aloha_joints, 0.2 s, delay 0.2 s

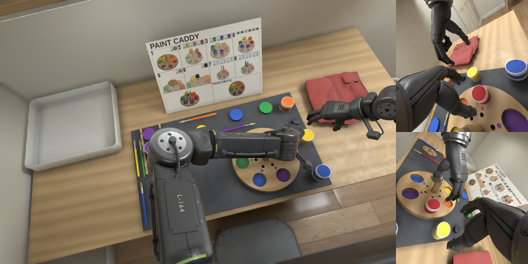R joints 22 67 -39 113 79 -51 -24, 439 -250 158, 0 0 -100, 57 82 0, 66, tips 13 0 105, 20 79 105, 5 79 105, -9 34 55, -18 32 50. L joints 78 8 -111 100 38 -48 66, 409 -137 134, -3 -2 -100, -63 78 0, 61, tips 13 -2 105, 20 -76 105, 6 -76 105, -8 -33 52, -18 -33 47. Torso joints 791. Base. Camera 195 154 894, 40 0 -91, -22 -97 -9
[1.356, 0.137, -1.933, 1.752, 0.671, -0.836, 1.146, 0.76, 0.013, -0.002, 0.105, 0.020, -0.076, 0.105, 0.006, -0.076, 0.105, -0.008, -0.033, 0.052, -0.018, -0.033, 0.047, 0.386, 1.164, -0.678, 1.976, 1.378, -0.891, -0.426, 0.82, 0.013, 0.000, 0.105, 0.020, 0.079, 0.105, 0.005, 0.079, 0.105, -0.009, 0.034, 0.055, -0.018, 0.032, 0.050, 0.791, 0.000, 0.000, 0.000]

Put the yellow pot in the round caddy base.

[1.522, 0.466, -1.976, 2.041, 0.764, -0.766, 1.024, 0.77, 0.013, -0.002, 0.105, 0.020, -0.076, 0.105, 0.006, -0.076, 0.105, -0.008, -0.034, 0.056, -0.018, -0.033, 0.049, 0.334, 1.040, -0.737, 1.879, 1.178, -0.800, -0.326, 0.83, 0.013, 0.000, 0.105, 0.020, 0.079, 0.105, 0.005, 0.080, 0.105, -0.009, 0.034, 0.055, -0.018, 0.033, 0.050, 0.790, 0.000, 0.000, 0.000]
